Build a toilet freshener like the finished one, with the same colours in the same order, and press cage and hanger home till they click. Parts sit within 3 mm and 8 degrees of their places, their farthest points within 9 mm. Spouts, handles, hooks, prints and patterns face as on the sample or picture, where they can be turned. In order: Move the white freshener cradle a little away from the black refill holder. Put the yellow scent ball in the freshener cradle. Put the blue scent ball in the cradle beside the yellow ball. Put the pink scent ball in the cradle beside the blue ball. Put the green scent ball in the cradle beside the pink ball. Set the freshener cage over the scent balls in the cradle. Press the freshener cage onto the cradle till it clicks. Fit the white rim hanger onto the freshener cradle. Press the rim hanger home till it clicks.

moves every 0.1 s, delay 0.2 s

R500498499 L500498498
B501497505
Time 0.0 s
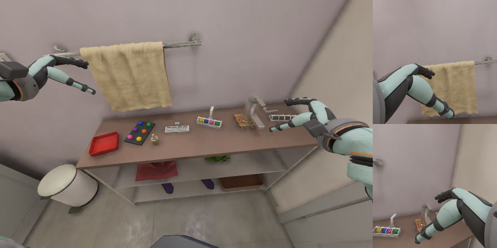C545 R564560313465567566562464569080t513490603i518589604m503590605e612591243 L432534332552562559541543419081t513510603i518411604m503411605e371565256

L501498499 B504489518
R502499498 B509478535
B513469549
B516463559
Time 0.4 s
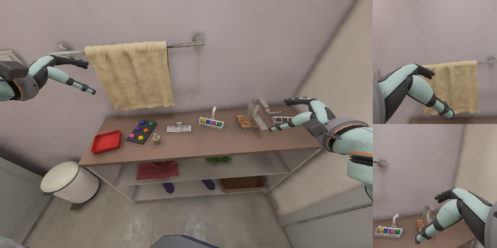C545 R564559313466567566562464569080t513490603i518589604m503590605e613591242 L433534332552562559541543419081t513510603i518411604m503411605e372565258

L503498499 B518460565
B518461565
B516464559
B513471548
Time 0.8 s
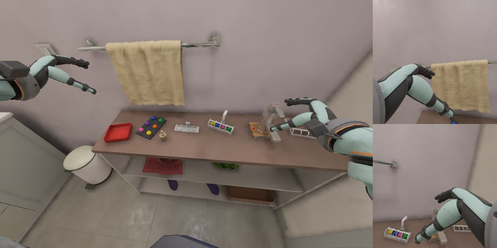C545 R564560313465567566563464569080t513490603i518589604m503590605e610591241 L432534332552562559540543419081t513510603i518411604m503411605e369565260

B509479534
B504490517
hold
hold
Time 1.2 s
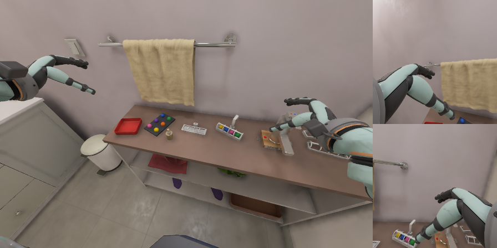C545 R564560313465567566563464570080t513490603i518589604m503590605e610591243 L432534332552562559540543419081t513510603i518411604m503411605e369565257

hold
hold
hold
hold
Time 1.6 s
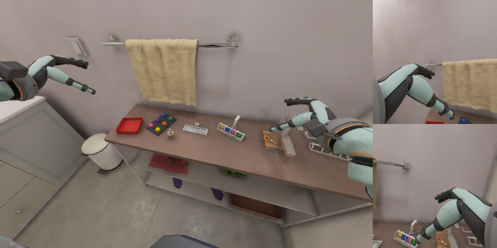C545 R564559313466567566562464569080t513490603i518589604m503590605e613591244 L432534332552562559541543419081t513510603i518411604m503411605e371565256

hold
hold
hold
Ri499500500m500492500
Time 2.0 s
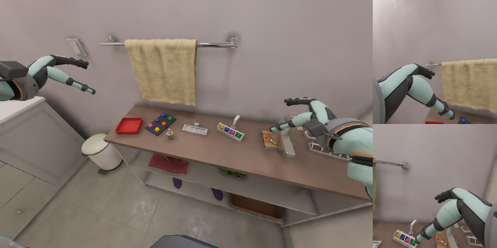C545 R564560313465567566562464569080t513490603i518589604m503590605e612591244 L432534332552562559541543419081t513510603i518411604m503411605e370565256

Ri497500500m500471494
Ri496500500m501454476
Ri496500500m502459464
Rm503477468
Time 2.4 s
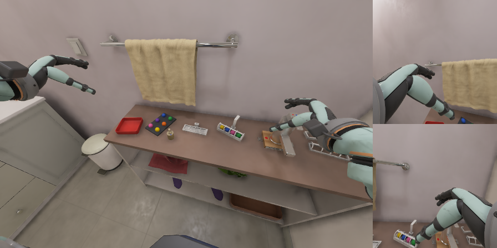C545 R564560313465567566562464569076t513490603i516589604m503569602e612591244 L432534332552562559541543419081t513510603i518411604m503411605e371565256

hold
Rm500498493
Rm500500495
R500500500t500503501i500492501
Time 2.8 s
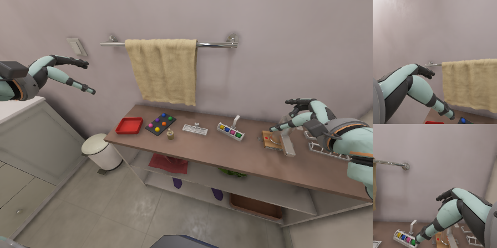C545 R564560313465567566562464569060t513490603i513589604m505537567e612591244 L432534332552562559541543419081t513510603i518411604m503411605e371565256

R497503503499499501500t500505501
R493507507498497502500i500494501
R488512512498496502500t500505500
R483517517497495503500t500504501i500496501
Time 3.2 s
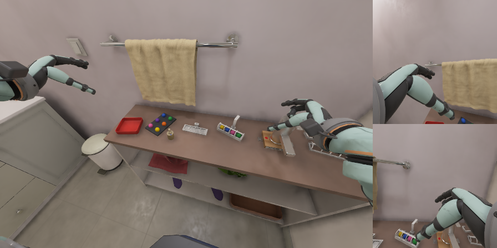C545 R563561314464568564562466571053t513493604i513581605m505537563e611592244 L432534332552562559541543419081t513510603i518411604m503411605e371565256

R479523523495493504500t500501500i499500500
R476527526494492505500t500501500i500501500
R474528527495493505500t500501500
R474528528495493504500
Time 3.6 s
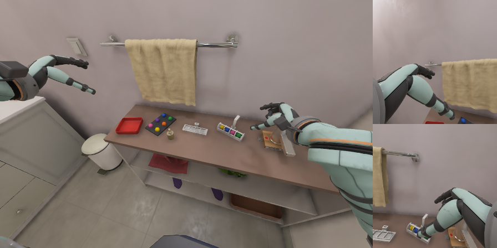C545 R554571323455569556557473578049t513497605i512580606m505537563e607595246 L432534332552562559541543419081t513510603i518411604m503411605e371565256

R474528528495493504500
R473529527495493504500
R473529527496494503500
R474528528496494503500
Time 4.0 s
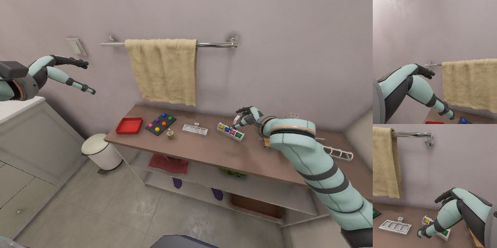C545 R542584336445571545549484586048t513498605i513581606m505537563e599599251 L432534332552562559541543419081t513510603i518411604m503411605e371565256

R474528528496495503500
R474529528496495502500
R473529528497496502500e478494517
R474528527497497502500
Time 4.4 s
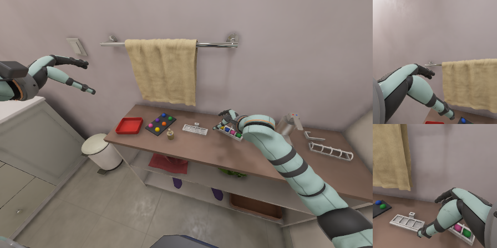C545 R528599350438571534541492591048t513498605i513581606m505537563e587599259 L432534332552562559541543419081t513510603i518411604m503411605e371565256

R477525524498497502500
R479521521498497501500
R483517518
R487514514499499501500
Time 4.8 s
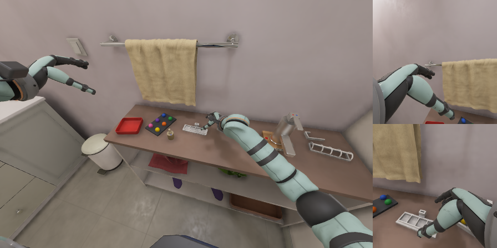C545 R518610360435571528537497593048t513498605i513581606m505537563e580597264 L432534332552562559541543419081t513510603i518411604m503411605e371565256

R490510510
R494506506
R498502502500500500500
hold
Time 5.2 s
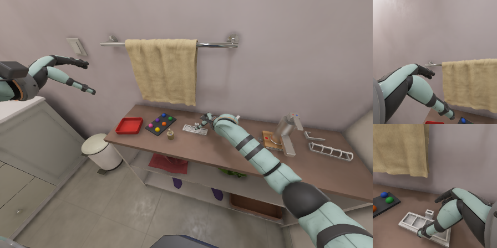C545 R512616366434571526535499594048t513498605i513581606m505537563e572594268 L432534332552562559541543419081t513510603i518411604m503411605e371565256

hold
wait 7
R500497498
hold
hold
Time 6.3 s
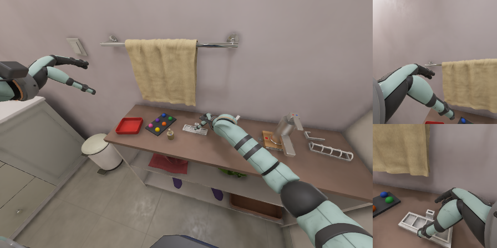C545 R512617366434571525535499594048t513498605i513581606m505537563e570594269 L432534332552562559541543419081t513510603i518411604m503411605e371565256

R500499499
R498505500
R495511502
R493516503
R494517502
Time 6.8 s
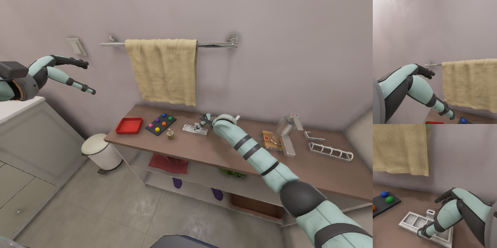C545 R511618367434571525535499594048t513498605i513581606m505537563e570594269 L432534332552562559541543419081t513510603i518411604m503411605e371565256

R497512500
R499507499
hold
R501500499500499500500
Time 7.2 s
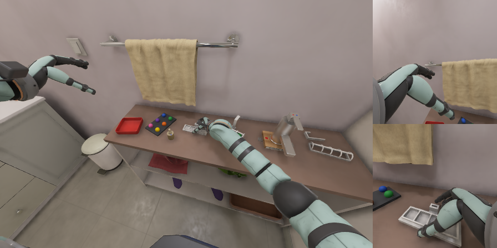C545 R509625368434571525535499594048t513498605i513581606m505537563e566594269 L432534332552562559541543419081t513510603i518411604m503411605e371565256

hold
hold
hold
Rt500504500i500496500
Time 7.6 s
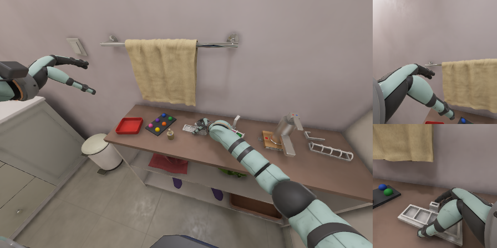C545 R509626368434571525534499594048t513498605i513581606m505537563e565594269 L432534332552562559541543419081t513510603i518411604m503411605e371565256

hold
Ri500496500
Rt500503500i500496500
Rt500503500i500496500
Rt500503500i500496500
Rt500501500i500498500
Rt499508500i500492500m500500498
Rt500514500i501486500m500500497
R500498498t500516500i501484500
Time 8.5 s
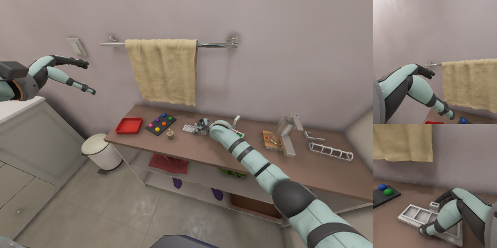C545 R509626368434571525534499594040t513503605i513574605m505537563e565594269 L432534332552562559541543419081t513510603i518411604m503411605e371565256

Rt500516499i501483499m500500497
Ri501483498
Rm500500497
hold
hold
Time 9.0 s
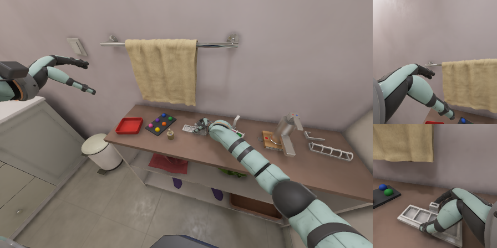C545 R509626368434571525534499594036t514506605i513571606m505537558e565594269 L432534332552562559541543419081t513510603i518411604m503411605e371565256

R501492499t499516499m500500498
R501485498501501500500
R503483493500504500500t499518497i501484497m500500498
R505482488500507500500
R507489482500512500500t503518498m500500498e505515488
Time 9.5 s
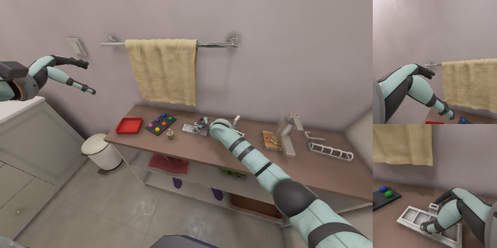C545 R509622368434571526535499594031t512508605i513567605m505537555e567595269 L432534332552562559541543419081t513510603i518411604m503411605e371565256

R509496479500516501500e503518486
R509499480500518501500e500515487
R507500482500518500500e497511490
R506500484500518500500e493509493
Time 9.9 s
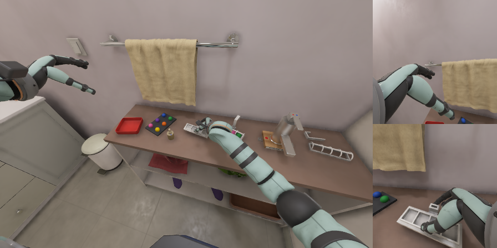C545 R512619362439571536550499586031t513508605i513567605m505537553e568600264 L432534332552562559541543419081t513510603i518411604m503411605e371565256

R505500485500518500500e487510492
R504500486500518500500e481511491
R504500487499519500500e477510491
R505500487499519500500e476508492
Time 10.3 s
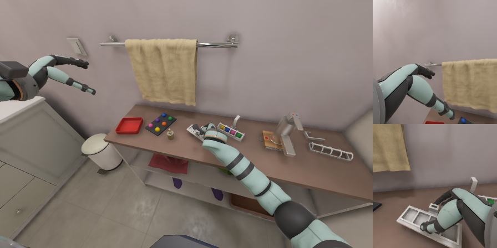C545 R515620355451570551572499570031t513508605i513567605m505537553e566606260 L432534332552562559541543419081t513510603i518411604m503411605e371565256

R504500488500518500500e479504495
R503500489500517500500e483500499
R503501490499516500500e486498502
R502502492500514500500e489497503
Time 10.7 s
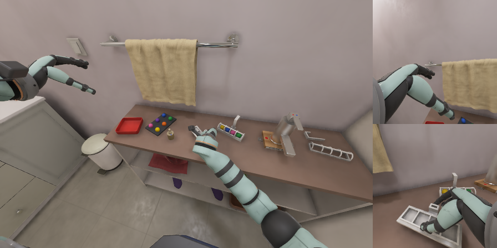C545 R518620351466570563588500547031t513508605i513567605m505537553e557610256 L432534332552562559541543419081t513510603i518411604m503411605e371565256

R501504494500511500500e492496504
R502508495500508500500e498496504
R501511497500504500500e503496505
R501508498e504496505
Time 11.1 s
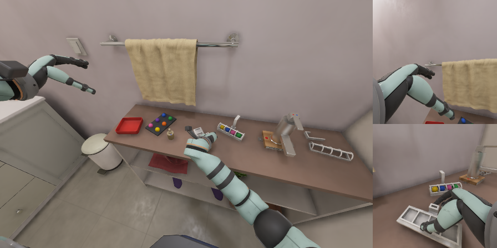C545 R519621347480571568596501527031t513508605i513567605m505537553e552609256 L432534332552562559541543419081t513510603i518411604m503411605e371565256

R501504499e504497504
Re502497503
hold
hold
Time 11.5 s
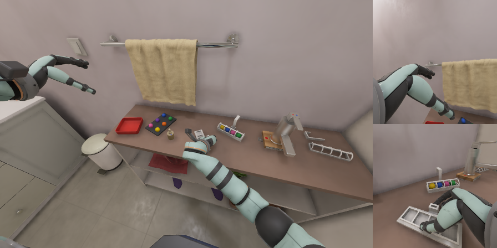C545 R519625347483570569597501524031t516508605i513567605m505537553e554607258 L432534332552562559541543419081t513510603i518411604m503411605e371565256

R501500499
hold
R501498499500500500500
hold
hold
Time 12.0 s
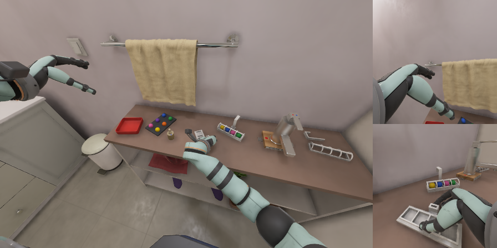C545 R519625347482571569597501524031t516508605i513567605m505537553e555608258 L432534332552562559541543419081t513510603i518411604m503411605e371565256

R500499499
Rt498516498i501487499m500501500
Rt499506500i500495500
Rt500499500i500501500m500499500
Rt500498500m500499500
Rt500498500i501501500
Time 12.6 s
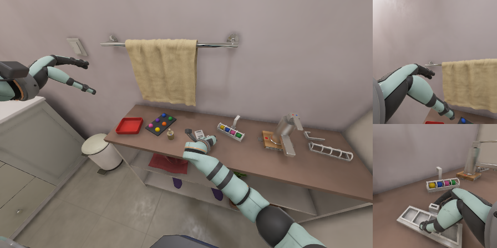C545 R519625347482571569597501524031t516508605i512567605m505538553e554608258 L432534332552562559541543419081t513510603i518411604m503411605e371565256

Rt499497500i500502500
Rt499495500i500505500
Rt497493500i500506500m500500504
Rt496494499m500500505
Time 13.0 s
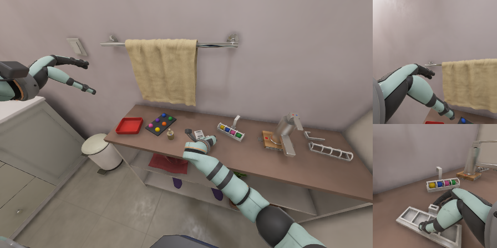C545 R519626347482571568597501524033t516507605i513569605m505537553e554608258 L432534332552562559541543419081t513510603i518411604m503411605e371565256

Rt495495499m500500505
Ri500501500m500500505
R501495499t495498499m500500504
R501491499m500500503e501495505
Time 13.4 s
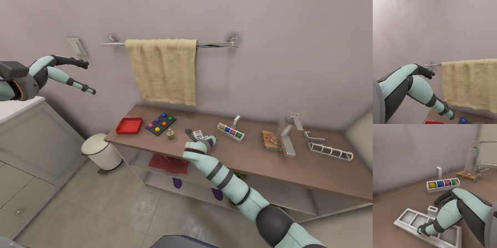C545 R519625347482571569597501524042t515501605i513575605m505537558e554608258 L432534332552562559541543419081t513510603i518411604m503411605e371565256

R501485498t497500500e504493508
R502480496t501503500m500500501e505493508
R501481496t502504501e502495506
R501484496e499497504
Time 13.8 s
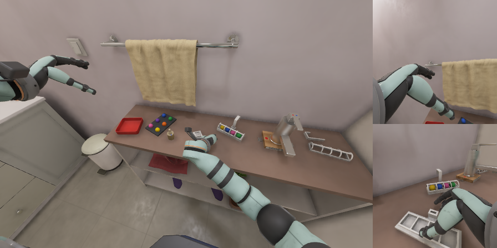C545 R519622347482571568597501524043t510499604i513575605m505536562e555606259 L433534332552562559541543419081t513510603i518411604m503411605e371565256

R501490497
hold
hold
hold
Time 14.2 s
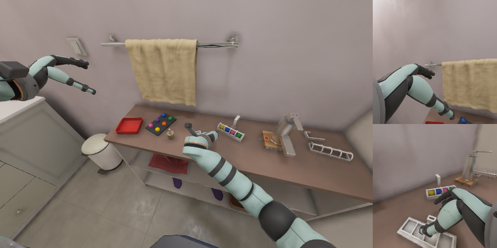C545 R520616346482571568597501524040t512503605i513575605m505536562e556605260 L432534332552562559541543419081t513510603i518411604m503411605e371565256

hold
R505495495500501500500 L502502503500499500500t500496501i500504501m500504500
R510491492500502500500 L503508508499498500500t500490501i500510501m500510500
R515485488500503500500 L505513513498498499500t500489501i500513501m500512500
R520481483500504500500 L507519519497497498500t500488500i500512500m500512500
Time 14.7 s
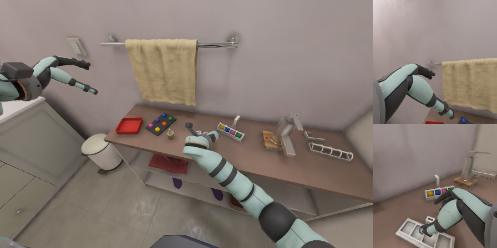C545 R521615344483571569597501523039t512503605i513575605m505536562e556606260 L433535333551562559541543420081t513508604i518414605m503413605e371565256

R527477478500505499500 L509526525496495498500t500489500i500511500m500512500
R532473475500506499500 L510532528496494498500t500489500i500511500m500512500
R535474472500507500500 L511536527496494498500t500488500i500511500m500512500
R537477470500508500500 L512539525495494498500t500490499i500505499m500502499
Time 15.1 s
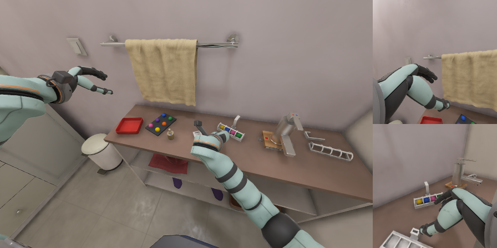C545 R531606337487571569598501517039t512503605i513575605m505536562e558610255 L436546343550564559547537420052t513493605i518430606m504428605e372562259

R538479470500509499500e501510486 L512540523495494498500t500501500i500502500m500501500
R539481470500509499500e505507489 L512541520496494498500t500498500i500502500m500503500e511507523
R540482469500510500500e503507489 L512543517496494498500t501491499i500507499m500504500
R539483469500510500500e501506490 L513545515496494497500t502475494i500516496m500508498
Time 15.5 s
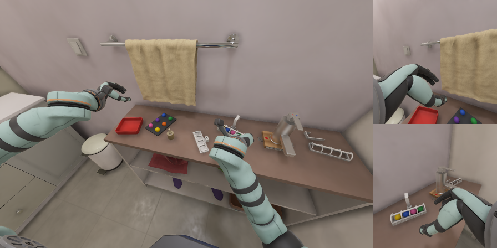C545 R547597324495571570600501506039t512503605i513575605m505536562e557616248 L441564355546567559555530422037t513486604i518437605m504435605e374558267

R539483469500511499500e501505492 L514545511496495497500t500498500i500501500m500501500
R539484469500512499500e500504493 L514546508496496498500t499507501i500494501
R537486470500512500500e499503495 L514546504497496498500
R534487472500511500500e497502497 L513545499497496498500
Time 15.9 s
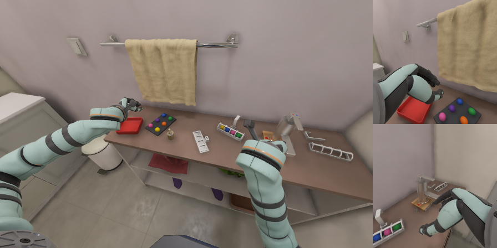C545 R564590311505571570600501491039t512503605i513575605m505536562e558619243 L446585361544568558563523426018t514473603i518445604m504440604e380571275

R529489477500510499500e496501498 L512542495498497498500
R524491481500508499500 L511537491498497499500
R518493485500506500500 L509530489
R513495488500505500500 L507524490499498499500
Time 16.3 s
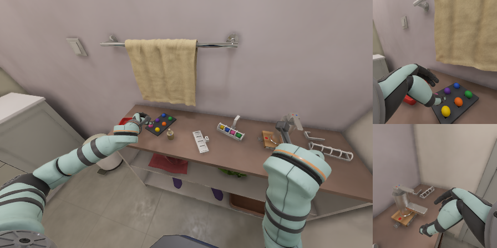C545 R578585300516571569597501477039t512503605i513575605m505536562e557620241 L451605361543569558567518428031t513482604i518439605m504439605e387586276

R507496493 L505517492
R503498497 L503512494
R501499499 L502505496
L501500498
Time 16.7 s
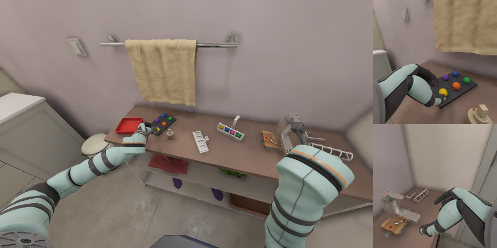C545 R583584296519571568596501471039t512503605i513575605m505536562e556620241 L454616357542570558569516430031t512482604i518439605m504439605e391596272

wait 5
L501497498
L501496498e500497503
hold
hold
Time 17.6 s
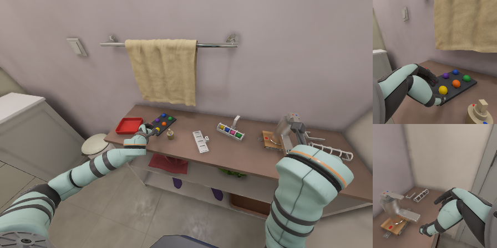C545 R583584296520571568596501471039t512503605i513575605m505536562e556620241 L454617357542570558569516430031t512482604i518439605m504439605e391596272

hold
L501500504
L500502510
L500505515499500500500
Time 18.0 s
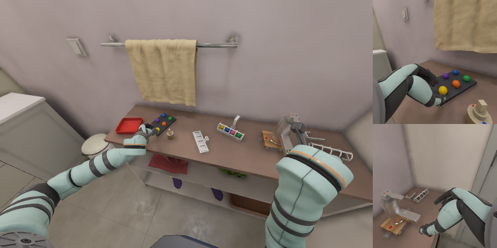C545 R583584296520571568596501471039t512503605i513575605m505536562e556620241 L454616357542570558569516430031t512482604i518439605m504439605e391595273

L500508517
L501510513
L501510506
L500508501e503501502
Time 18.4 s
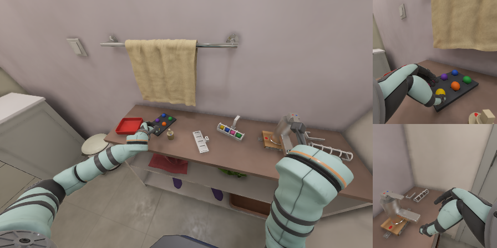C545 R583584296520571568596501471039t512503605i513575605m505536562e556620241 L454619363542570557569516429031t512482604i518439605m504439605e394596276

L500504499e501500502
L500501499
hold
hold
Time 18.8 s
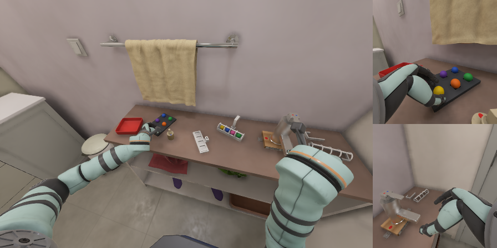C545 R583584296520571568596501471039t512503605i513575605m505536562e556620241 L454623365542570557569516429031t512482604i518439605m504439605e395596276

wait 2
Lt500495500i500504500m500505500
hold
Li500504500m500505500
Lt500496500i500504500m500505500
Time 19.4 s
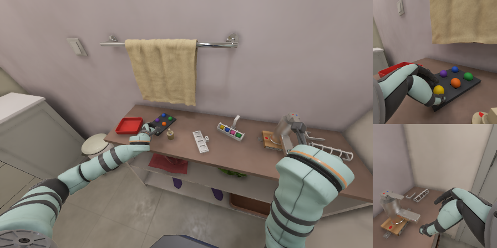C545 R583584296520571568596501471039t512503605i513575605m505536562e556619241 L454624365542570557569516429027t513480604i518441605m504441605e395596276

Lt500501500i500504500m500505500
Li500504500m500499500
Li500504500m500499499
Li500504500m500499500
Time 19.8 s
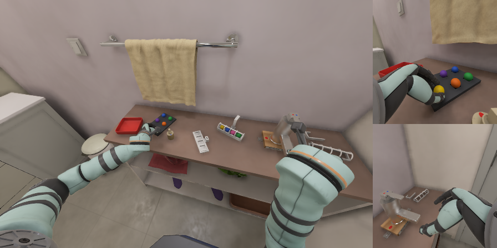C545 R583584296520571568596501471039t512503605i513575605m505536562e556619241 L454624365542570557569516429021t513479604i518446605m503445606e395596276

Li500501500
Lt500495499i500502499m500502499
Lm500502499
Lt500495499
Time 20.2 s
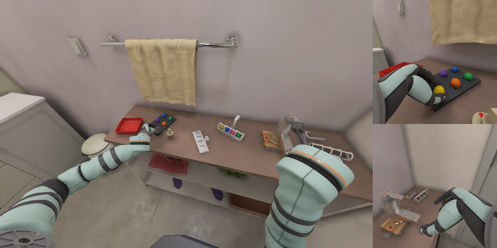C545 R583584296520571568596501471039t512503605i513575605m505536562e556619241 L454624365542570557569516429021t513479604i518448605m503444605e395596276

L501495499t500495499i500503499
L501488499t501494499m500502500
L502480499t501493499i499504499
L505471498m500503499
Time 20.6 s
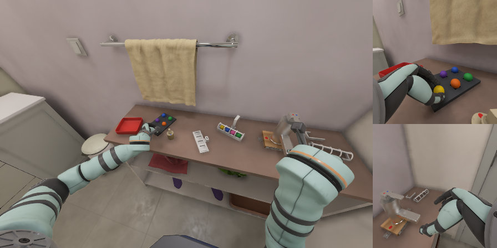C545 R583584296520571568596501471039t512503605i513575605m505536562e556619241 L454622365543570557569516429019t512478604i518448605m503445605e394596276

L514465497i500505499e507495513
L526462495i500505499m500504499e517500519
L537465493e529507522
L545471493t500492498e539512524
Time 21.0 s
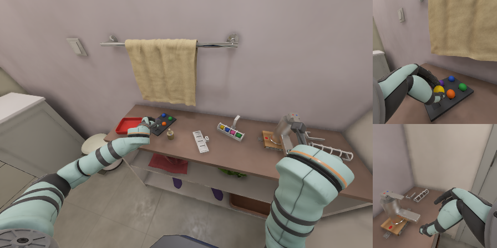C545 R583584296520571568596501471039t512503605i513575605m505536562e556620241 L459610365542570557569516430018t513477604i518449605m503445605e395594279

L550480492t500493498e546514522
L552489491t500491498i500505498e549515518
L552499490t500493499i500504499e549515512
L551508490t501492499i500505499e551519502
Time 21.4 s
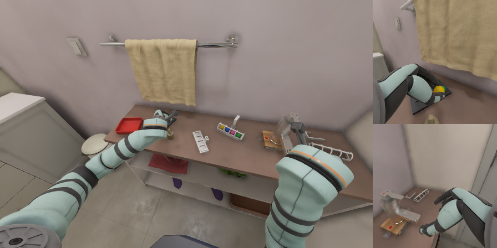C545 R583584296520571568596501471039t512503605i513575605m505536562e556620241 L478600362542570557569516430017t513477604i518449605m503446605e411599289

L547516491t501493498i499504499
L541524492e537514493
L533528494e529513490
L524529495e518509492
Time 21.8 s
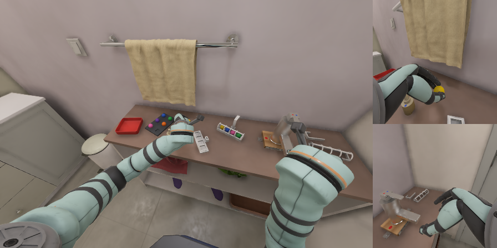C545 R583584296520571568596501471039t512503605i513575605m505536562e556620241 L500605358542570557569516430017t513477604i518449605m503446605e432607291

L514527496t500492498e509506493
L506523497t500490498i500505498e505507491
L501516498500500500500m501504498e503506492
L500509499
